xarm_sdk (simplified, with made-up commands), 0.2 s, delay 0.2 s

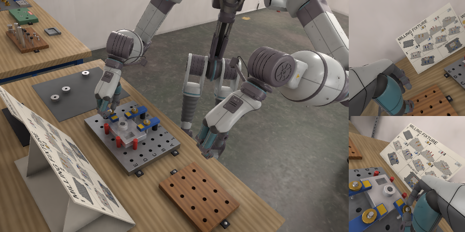R 407 -431 74, 6 0 -100, 94 -33 5, 10, tips 25 36 133, 27 76 135, 9 56 79. L 666 -85 226, 0 0 -100, -71 71 0, 28, tips 22 -34 153, 34 -82 155, 9 -82 154. Camera 1188 -231 755, -76 4 -64, -4 99 12
right.set_servo_cartesian([406.9, -430.7, 73.6, 177.0, -0.9, 70.6])
right.set_gripper_position(71)
right.move_thumb(24.8, 35.7, 132.8)
right.move_index(26.6, 76.4, 135.1)
right.move_middle(8.8, 55.8, 78.5)
left.set_servo_cartesian([665.9, -85.1, 226.1, -179.9, 0.0, -135.1])
left.set_gripper_position(197)
left.move_thumb(21.6, -34.0, 152.9)
left.move_index(34.2, -82.0, 154.8)
left.move_middle(8.7, -82.1, 154.1)

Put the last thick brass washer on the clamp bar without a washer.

right.set_servo_cartesian([406.9, -430.9, 72.5, 176.9, -0.9, 70.6])
right.set_gripper_position(156)
right.move_thumb(24.7, 28.1, 133.8)
right.move_index(25.4, 86.4, 135.1)
right.move_middle(8.8, 55.3, 84.0)
left.set_servo_cartesian([665.9, -85.3, 226.5, -179.9, 0.0, -135.1])
left.move_thumb(21.7, -34.1, 152.9)
left.move_index(34.2, -81.9, 154.9)
left.move_middle(8.7, -82.0, 154.2)
